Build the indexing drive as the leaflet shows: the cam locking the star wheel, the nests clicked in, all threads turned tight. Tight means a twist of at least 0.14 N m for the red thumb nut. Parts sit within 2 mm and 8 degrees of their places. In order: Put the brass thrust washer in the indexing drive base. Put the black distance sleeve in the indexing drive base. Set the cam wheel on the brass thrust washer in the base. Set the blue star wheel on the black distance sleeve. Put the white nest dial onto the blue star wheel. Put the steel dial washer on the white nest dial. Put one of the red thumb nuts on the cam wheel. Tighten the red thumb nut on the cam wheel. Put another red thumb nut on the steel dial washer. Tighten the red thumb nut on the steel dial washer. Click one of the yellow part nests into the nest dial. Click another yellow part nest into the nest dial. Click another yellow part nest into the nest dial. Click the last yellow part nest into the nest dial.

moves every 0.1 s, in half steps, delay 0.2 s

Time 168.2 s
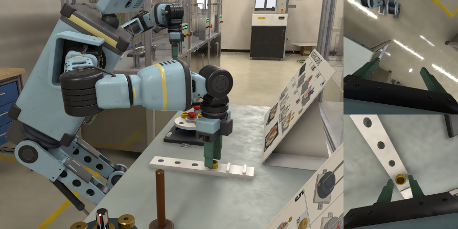C518 R531598446500600500551500586041e455544433 L508560646500600500494500600110e467520710

R500502500
R500500500500500500475
hold
hold
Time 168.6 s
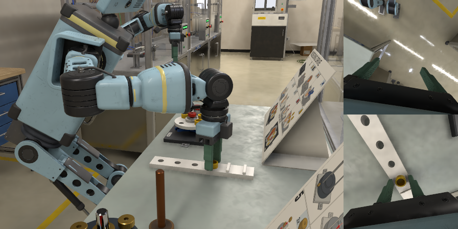C518 R531599446500600500551500586040e455544433 L508560646500600500494500600110e467520710

hold
hold
hold
R500482500
R500460500
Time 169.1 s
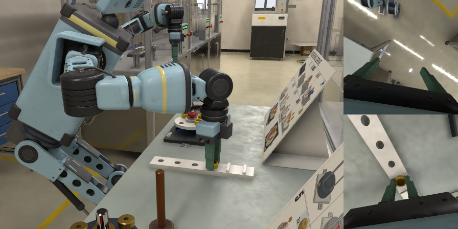C518 R531599446500600500551500586026e455544433 L508560646500600500494500600110e467520710

R499434502
R496418507500498500500
R490418528500490500500
R484432551498482501500
